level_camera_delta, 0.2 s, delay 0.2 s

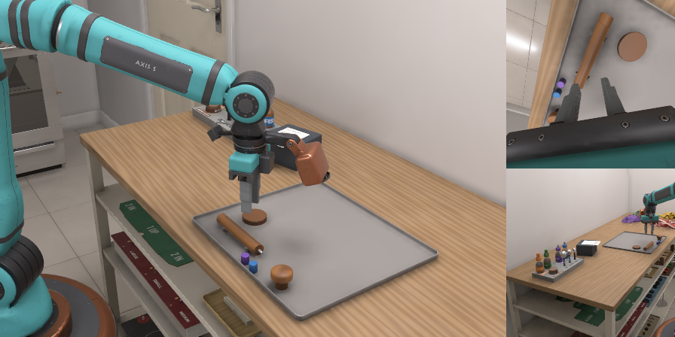R -4 578 1027, 0 100 1, 35 -1 94, 33. Base. Camera 680, 0 44 90, 100 0 0

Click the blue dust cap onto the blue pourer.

R507532399499502501500 B500500500
